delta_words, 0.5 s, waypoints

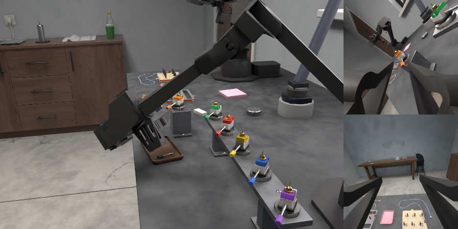R 79 41 1378, -97 11 -21, -20 6 98, 66. L -29 272 742, 52 4 85, 49 81 -34, 26. Camera 1167, -1 36 93, 100 3 0

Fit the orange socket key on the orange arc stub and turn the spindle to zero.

R right 0 L right 6 down 4 away 9 tipaway 0
